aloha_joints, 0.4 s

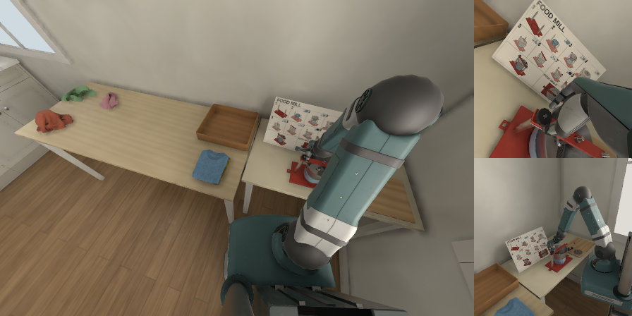R joints 24 27 130 -13 0, 495 -181 174, -1 0 -100, 91 -41 -1, 20, tips 7 21 124, 15 67 125, 7 43 74. Torso joints 744. Base. Head 2 56. Camera 10 173 864, 55 2 -83, 3 -100 0
[0.423, 0.465, 2.273, -0.234, 0.000, 0.20, 0.007, 0.021, 0.124, 0.015, 0.067, 0.125, 0.007, 0.043, 0.074, 0.744, 0.000, 0.000, 0.000, 0.029, 0.983]

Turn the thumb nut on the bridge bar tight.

[0.367, 0.422, 2.363, -0.288, 0.004, 0.13, 0.020, 0.029, 0.123, 0.015, 0.068, 0.125, 0.007, 0.043, 0.074, 0.744, 0.000, 0.000, 0.001, 0.027, 0.984]
